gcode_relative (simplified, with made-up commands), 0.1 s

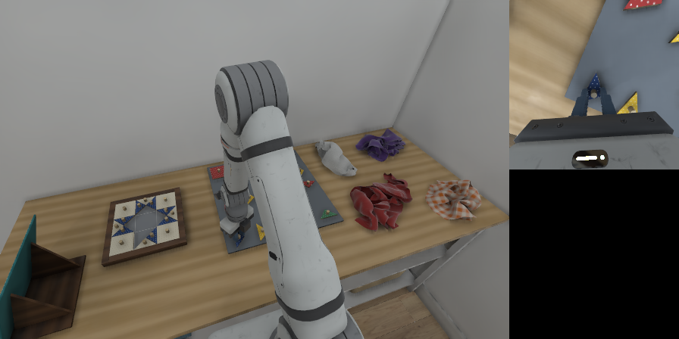R 459 46 830, 0 0 -100, 54 -84 0, 22. Base. Camera 3 126 1577, 70 -21 -68, -29 -96 0

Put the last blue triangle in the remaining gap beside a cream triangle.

G4 P0
